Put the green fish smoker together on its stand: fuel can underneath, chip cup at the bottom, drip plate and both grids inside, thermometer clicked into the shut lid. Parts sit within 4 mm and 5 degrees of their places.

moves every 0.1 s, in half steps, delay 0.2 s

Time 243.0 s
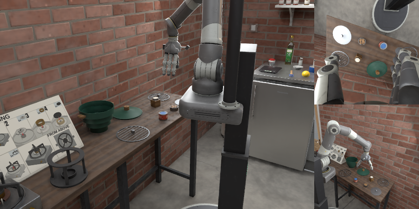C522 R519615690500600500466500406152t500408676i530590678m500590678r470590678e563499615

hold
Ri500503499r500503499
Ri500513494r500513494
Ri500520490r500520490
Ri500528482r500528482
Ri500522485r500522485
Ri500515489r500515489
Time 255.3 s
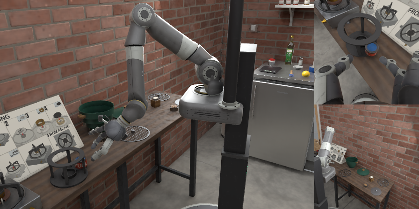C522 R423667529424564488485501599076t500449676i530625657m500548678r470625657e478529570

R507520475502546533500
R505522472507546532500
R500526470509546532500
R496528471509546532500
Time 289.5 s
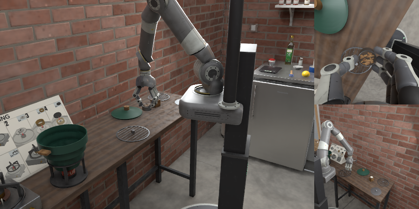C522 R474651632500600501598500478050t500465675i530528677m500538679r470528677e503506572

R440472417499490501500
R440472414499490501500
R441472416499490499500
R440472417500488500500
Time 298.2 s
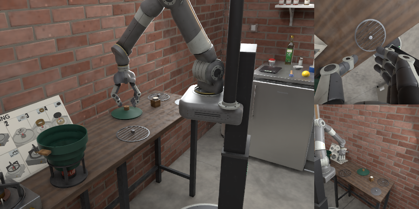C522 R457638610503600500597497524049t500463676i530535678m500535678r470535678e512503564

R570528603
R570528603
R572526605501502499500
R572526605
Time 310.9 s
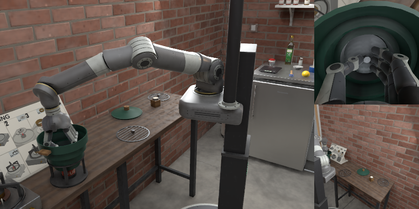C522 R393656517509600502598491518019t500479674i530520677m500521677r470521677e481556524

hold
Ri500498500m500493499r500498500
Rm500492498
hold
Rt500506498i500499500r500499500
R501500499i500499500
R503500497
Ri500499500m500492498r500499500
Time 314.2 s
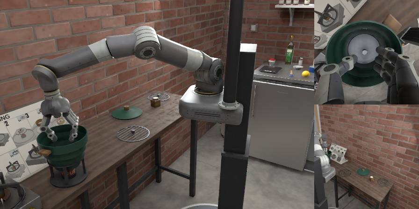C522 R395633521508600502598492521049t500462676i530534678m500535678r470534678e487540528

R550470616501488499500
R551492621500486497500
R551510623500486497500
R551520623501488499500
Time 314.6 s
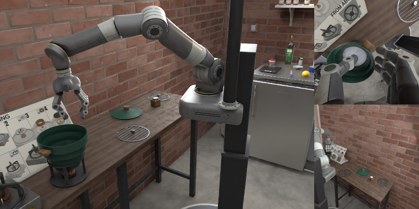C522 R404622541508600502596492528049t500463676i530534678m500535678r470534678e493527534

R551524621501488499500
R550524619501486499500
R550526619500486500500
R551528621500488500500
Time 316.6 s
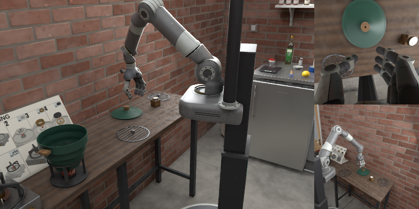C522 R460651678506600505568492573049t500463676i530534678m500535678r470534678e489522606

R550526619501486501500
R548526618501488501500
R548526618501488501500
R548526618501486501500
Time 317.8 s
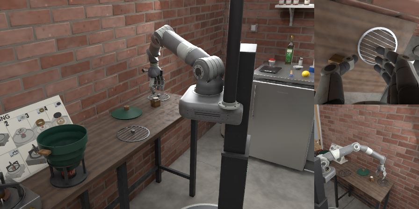C522 R492670754504600506543493590049t500463676i530534678m500535678r470534678e510568662

R503524516
R498512504
R497504500501500501500
hold
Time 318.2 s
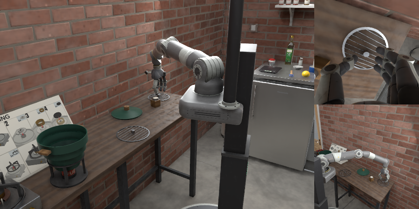C522 R495676762504600506541493591049t500463676i530534678m500535678r470534678e514578665

hold
hold
hold
R499514499t500506500i500495500m500495500r500495500
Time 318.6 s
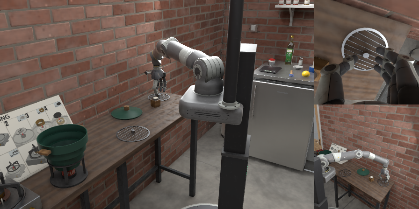C522 R495677762503600507541492591049t500463676i530534678m500535678r470534678e514578665

R497528497t500513500i500488500m500488500r500488500
R499532499t500513500i500488500m500488500
R500524500t500513500i500488500m500487500r500488500
Rt500512500i500489500m500488500r500488500
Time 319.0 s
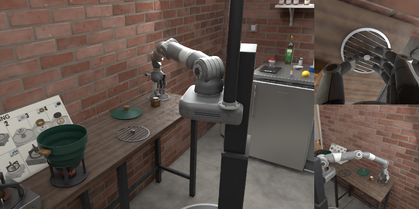C522 R494681761503600507541492591031t500472676i530525678m500526678r470526678e514581666

R500502500t500504499i500498500m500498500r500498500
Rt500505497i500499499m500498498r500499499
Rt500507495i500499498m500497497r500500498
Rt500507497
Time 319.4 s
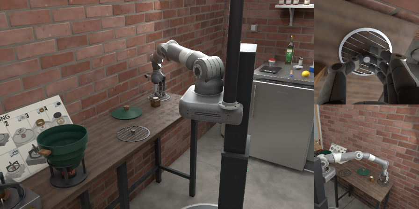C522 R495683761503600507541492591019t500479676i530519678m500521679r470519678e514582666

Rt500508498i500496499m500493498r500497499
R500492500t500506499
R500486500i500498500m500492498
R500474500m500491498
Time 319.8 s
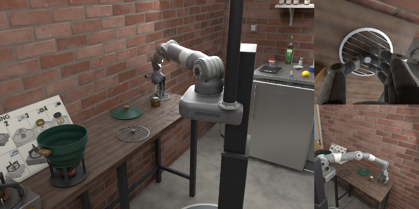C522 R495683761503600507541492591017t500482675i530516676m500522678r470517676e514582666

R500466500t500506498i500499500r500499500
R500470500m500490497
R500480500m500490497
R500490500
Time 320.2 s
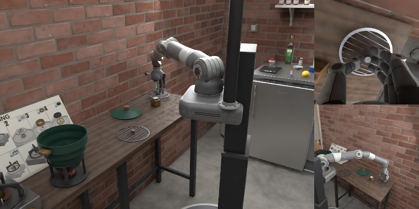C522 R495677762503600507541492591017t500482675i530514676m500522679r470515676e514578665

hold
hold
hold
R499478496
R495454488
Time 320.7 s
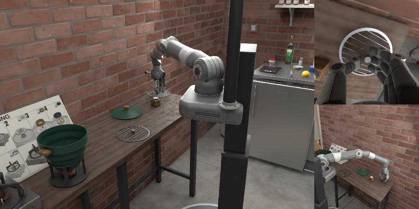C522 R495676762503600507541492591017t500482675i530514676m500522679r470515676e514577665

R485430465
R477420441
R465424419
R459438400
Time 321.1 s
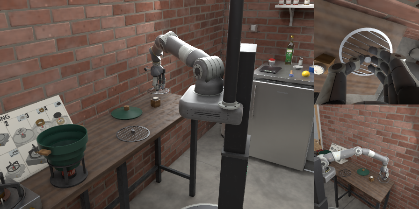C522 R493667758503600507541492591017t500482675i530514676m500522679r470515676e511566662

R454450388
R452460382
R450470381
R449476379
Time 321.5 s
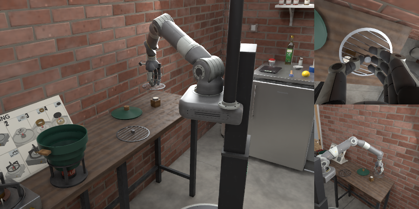C522 R485653737503600508541492591017t500482675i530514676m500522679r470515676e503541645

R449480377
R448482375
R449482377
R451482378
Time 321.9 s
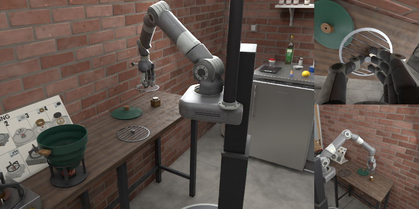C522 R474647711503600508541492591017t500482675i530514676m500522679r470515676e499526626

R449482379
R448482378
R448484378
R448484378
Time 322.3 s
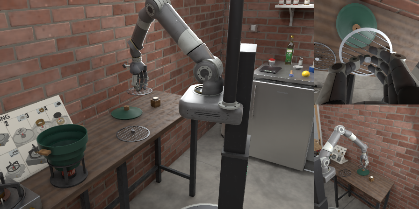C522 R463643683503600508541492591017t500482675i530514676m500522679r470515676e498516607

R449482379
R452482380
R451484378
R449482379
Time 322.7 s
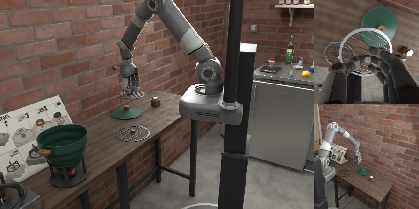C522 R450639653503600508541492591017t500482675i530514676m500522679r470515676e500509587

R449484379
R449482379
R449482379
R449484379
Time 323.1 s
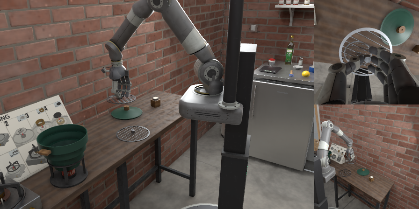C522 R439635625503600507541492591017t500482675i530514676m500522679r470515676e502507575

R449484379
R449484379t500505498m500489496r500499500e495510446
R449482379
R451482378500500500500
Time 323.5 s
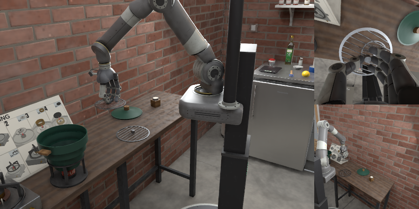C522 R427631598503600507541492591017t500482675i530514676m500522679r470515676e502508563

R450484381
R450484381
R449484379
R449484377
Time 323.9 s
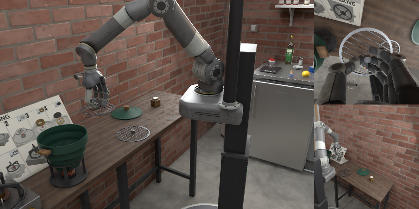C522 R418628574503600508541492591017t500482675i530514676m500521678r470514676e500511555

R449486379
R449488379
R449496379
R450504381
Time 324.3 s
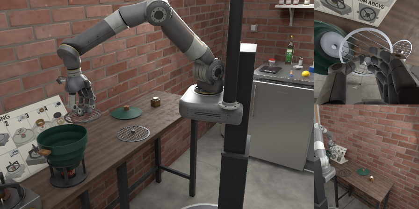C522 R405624544504600508541491591017t500481675i530514676m500521678r470514676e494522542

R458520398
R468538424
R483544459
R494536487
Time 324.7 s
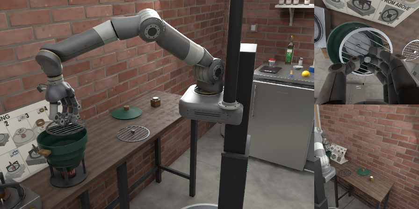C522 R396626521504600508541491591017t500481675i530514676m500521678r470514676e487533535

R499520501
hold
hold
hold
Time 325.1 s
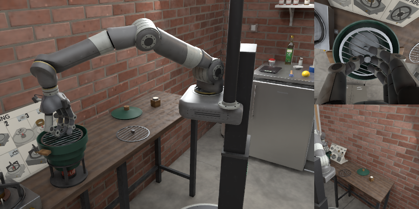C522 R394634516504600507541492591017t500481675i530514676m500521678r470514676e484540532

R503518500
R503540500
R500552500
R500550500
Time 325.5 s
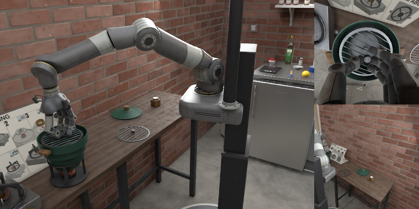C522 R394637516503600507541492591017t500481675i530514676m500521678r470514676e484541532

R501538501
R501522501
R500508500
hold
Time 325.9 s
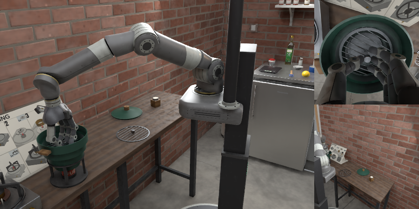C522 R394647516504600507541492591017t500481675i530514676m500521678r470514676e482544531

hold
Rt500504499m500492497
Rt500501500m500497499
Rt500499500i500501500m500501500r500501500
Rt500498500i500503500m500502500r500502500
Rt500497500i500504500m500503500r500504500
R501500501t500496500i500505500m500504500r500505500
Rt500493500i500509501m500505500r500508501
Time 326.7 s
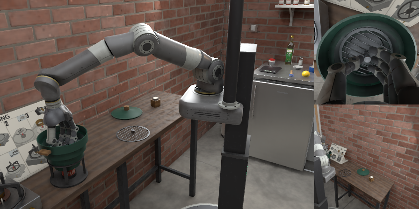C522 R394647516503600507541492591020t500480675i530515676m500523678r470515676e482544531

Rt500493500i500508501m500502499r500508501
R500500500i500507501m500501499r500507501
Rt500496500i500504501m500499500r500504501
hold
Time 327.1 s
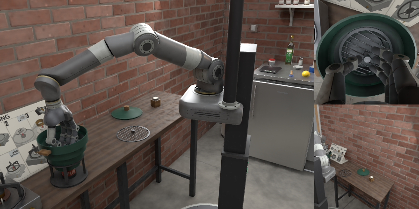C522 R394647516503600507541492591030t500474675i530523677m500527678r470523677e482544531

Rt500498501r500501501
Rt500498501
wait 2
R500482500t500489500i500508500m500508500r500508500
R501458501t500488500
R504430507500502500500t500492500
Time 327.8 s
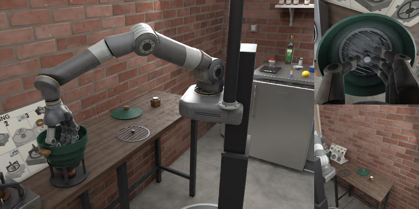C522 R394647516503600507541492591032t500471676i530526678m500526678r470526678e482543531

R512412516500506500500t500498500
R526418538500514500500t500501500
R539438562501522499500i500501500
R548464578501528499500t500501500
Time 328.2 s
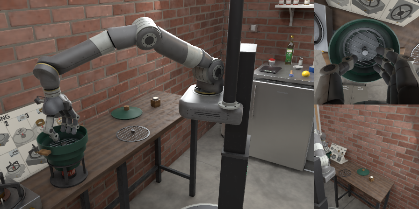C522 R396631518503600507544493590049t500462676i530534678m500534678r470534678e488533534

R553486587501530499500
R556504587500530497500
R556514587499530499500
R556522587501530499500
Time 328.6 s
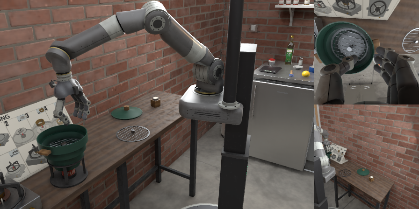C522 R406624536504600506562493578048t500463676i530534678m500534678r470534678e497520539

R553526584501530499500
R552530582501530499500
R553534584501528499500
R552532582501528499500
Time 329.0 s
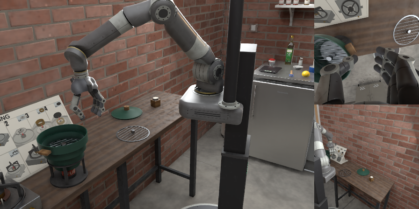C522 R417629552505600504576493564048t500463676i530534678m500534678r470534678e501515543

R553532584501530499500
R552532582500530500500
R552534582500528500500
R552534582501528499500
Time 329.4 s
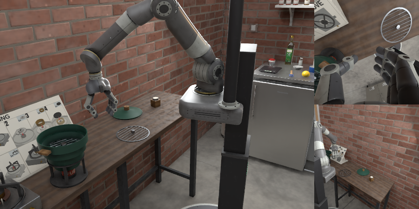C522 R430637573507600503590492542048t500463676i530534678m500534678r470534678e503511550

R553536581501528499500
R552540580500528500500
R549544579500528500500
R548548578500526500500
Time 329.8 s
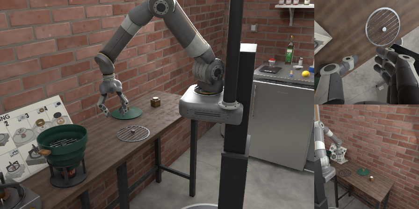C522 R442645591508600501597492522048t500463676i530534678m500534678r470534678e500511555

R547554574503526500500
R543562566503524500500
R536572556500520500500
R523578538500512500500
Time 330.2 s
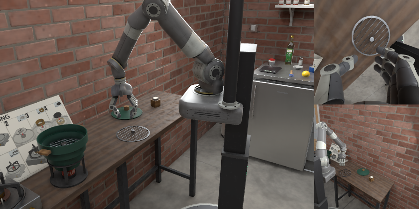C522 R452657608508600500600492501048t500463676i530534678m500534678r470534678e492516563

R512574519501506501500
R504554504
R501532499
R501514499
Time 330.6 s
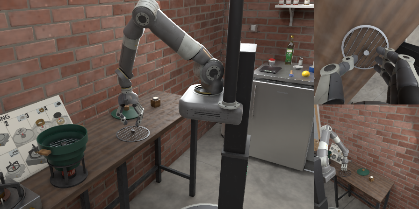C522 R457674616508600499599492492048t500463676i530535678m500534678r470534678e482525569

R500504500
R500500500500500500500
hold
hold
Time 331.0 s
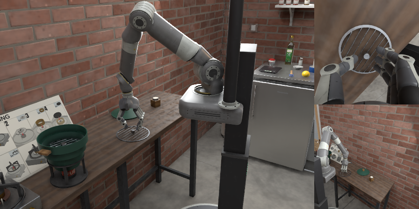C522 R457677615508600499599492493048t500463676i530535678m500534678r470534678e481526570

R497514497t500509500i500492500m500491500r500491500
R499528496t500512500i500488500m500488500r500488500
R499530499t500512500i500488500m500488500r500488500
R500522500t500513500i500488500m500487500r500488500
R501512499t500506500i500496500m500497500r500497500
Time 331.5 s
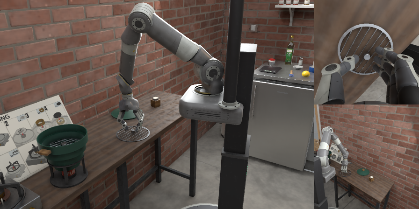C522 R457680615508600499599492493037t500468676i530529678m500528678r470528678e479528570

Rt500502499i500500499m500499499r500500499
Rt500502498i500501499m500500499r500501499
Rt500506497i500499499m500497499r500498499
Rt500509497i500495499m500494498r500494499
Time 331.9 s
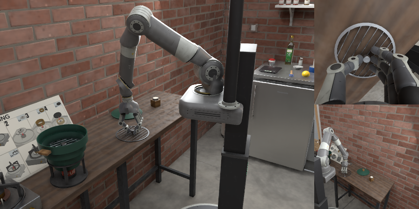C522 R456683615508600499599492493020t500477676i530521678m500521678r470521678e478530571

hold
R500494500m500493498
R500486500i500498500
R500474500m500492498r500499500
R501468501i500499500
